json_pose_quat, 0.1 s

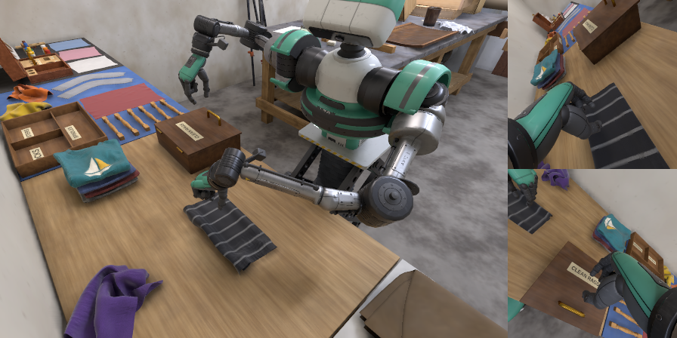R 330 -375 218, -20 1 -98, 98 -3 -20, 20, tips 15 23 124, 15 71 125, 7 44 74, -10 40 66, -21 39 60. L 503 -62 68, 0 0 -100, 1 100 0, 17, tips 15 -25 124, 15 -69 125, 7 -44 74, -10 -40 66, -22 -39 59. Base. Camera 798 430 641, -52 -58 -63, -75 66 0
{"right": {"position": [0.330, -0.375, 0.218], "rotation": [0.072, -0.714, -0.694, 0.068], "gripper": 0.020, "thumb": [0.015, 0.023, 0.124], "index": [0.015, 0.071, 0.125], "middle": [0.007, 0.044, 0.074], "ring": [-0.010, 0.040, 0.066], "little": [-0.021, 0.039, 0.060]}, "left": {"position": [0.503, -0.062, 0.068], "rotation": [0.002, -0.007, -1.000, -0.001], "gripper": 0.017, "thumb": [0.015, -0.025, 0.124], "index": [0.015, -0.069, 0.125], "middle": [0.007, -0.044, 0.074], "ring": [-0.010, -0.040, 0.066], "little": [-0.022, -0.039, 0.059]}, "base": [0.000, 0.000, 0.000]}

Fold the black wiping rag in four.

{"right": {"position": [0.331, -0.375, 0.218], "thumb": [0.015, 0.022, 0.124], "little": [-0.022, 0.039, 0.060]}, "left": {"position": [0.502, -0.101, 0.064], "rotation": [0.002, -0.007, -1.000, -0.007], "gripper": 0.021, "thumb": [0.015, -0.022, 0.124], "index": [0.015, -0.073, 0.125], "little": [-0.021, -0.039, 0.059]}}
